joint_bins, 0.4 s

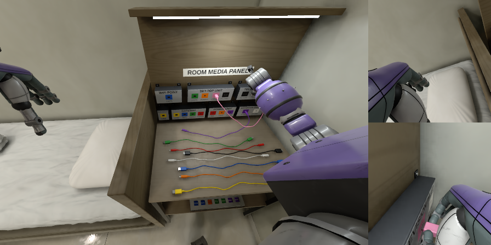R joints 38 54 0 81 5 -87 111, 466 -657 991, 44 -26 -86, -41 -91 6, 4, tips 20 34 106, 18 60 109, 6 45 63, -10 44 55. L joints 98 45 -50 122 63 -108 61, 467 153 1187, 0 0 -100, -100 0 0, 96, tips 15 12 123, 21 -106 124, 4 -106 125, -13 -107 122. Torso joints 483. Base. Head -27 46. Camera 130 -35 1375, 62 -31 -72, -45 -89 0

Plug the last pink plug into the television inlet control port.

128 128 128 129 128 128 128 13 125 104 144 122 152 148 128 128 128 128 128 128 128 128 128 128 128 128 128 255 128 128 128 128 128 128 128 128 128 128 128 128 128 128 128 128 128 128
